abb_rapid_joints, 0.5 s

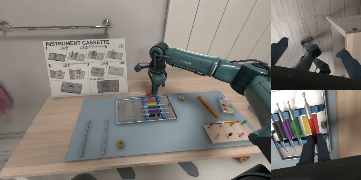R joints 76 48 -76 87 -99 92 -42, 515 -282 898, 0 0 -100, 98 -20 0, 8. L joints 114 101 -102 127 -87 102 -101, 287 423 982, 0 1 -100, 79 -62 0, 110. Torso joints 373. Base. Camera 109 -30 1310, 71 -27 -65, -35 -94 0
T_ROB_R: MoveAbsJ [75.7,48.4,-76.5,86.9,-99.4,92.3,-41.6], vmax, fine, tool0;
T_ROB_R: g_MoveTo 7.7;
T_ROB_L: MoveAbsJ [114.1,100.9,-102.4,127.2,-87.2,101.7,-101.2], vmax, fine, tool0;
T_ROB_L: g_MoveTo 110.0;
Set_torso [372.9];
Set_base [0.0,0.0,0.0];

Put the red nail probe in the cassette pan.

T_ROB_R: MoveAbsJ [73.6,48.9,-77.0,86.5,-100.7,89.7,-39.4], vmax, fine, tool0;
T_ROB_R: g_MoveTo 0.0;
Set_base [-0.1,-0.1,0.0];
